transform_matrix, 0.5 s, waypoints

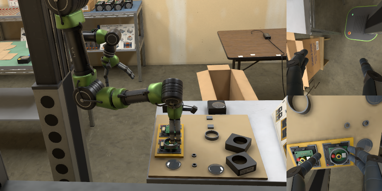R 444 -252 1008, 2 0 -100, -1 -100 0, 66, tips 0 -42 145, 12 41 147, -12 41 147. L 136 220 1031, 34 0 -94, -94 0 -34, 126, tips 0 75 145, 12 -74 147, -12 -74 147. Base. Camera 489 -1397 1762, -13 88 -45, 99 11 -6
right matrix: 1.000 -0.013 0.023 0.444 -0.013 -1.000 0.001 -0.252 0.023 -0.001 -1.000 1.008; gripper: 0.066; thumb: 0.000 -0.042 0.145; index: 0.012 0.041 0.147; middle: -0.012 0.041 0.147
left matrix: -0.003 -0.941 0.337 0.136 -1.000 0.002 -0.003 0.220 0.002 -0.337 -0.941 1.031; gripper: 0.126; thumb: 0.000 0.075 0.145; index: 0.012 -0.074 0.147; middle: -0.012 -0.074 0.147
base: 0.000 0.000 0.000

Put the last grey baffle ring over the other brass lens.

right matrix: 1.000 0.010 0.002 0.584 0.010 -1.000 0.000 -0.169 0.002 0.000 -1.000 0.990; gripper: 0.067; thumb: 0.000 -0.043 0.145; index: 0.012 0.042 0.147; middle: -0.012 0.042 0.147
left matrix: -0.003 -0.941 0.338 0.137 -1.000 0.001 -0.004 0.220 0.003 -0.338 -0.941 1.030
